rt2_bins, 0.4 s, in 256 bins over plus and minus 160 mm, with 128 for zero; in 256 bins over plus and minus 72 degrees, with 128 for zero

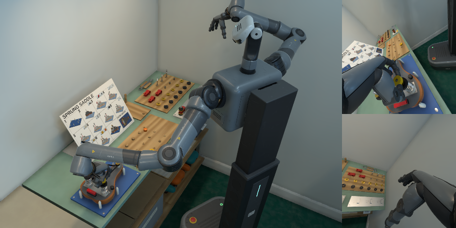R 551 -253 500, 0 0 -100, 100 0 0, 96, tips 17 -13 122, 29 106 123, 6 107 125, -18 107 121. L 172 661 135, -1 0 -100, -61 79 1, 11, tips 17 -27 108, 26 -64 108, 6 -45 65, -13 -41 58. Base. Camera -788 953 1287, 65 -44 -62, -54 -84 3

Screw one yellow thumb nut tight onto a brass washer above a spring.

0 128 128 128 128 128 128 0 128 128 128 128 128 128 128 128 128 128 128 128 128 128 128 128 128 128 212 128 133 128 129 123 128 128 128 129 128 128 129 128 128 128
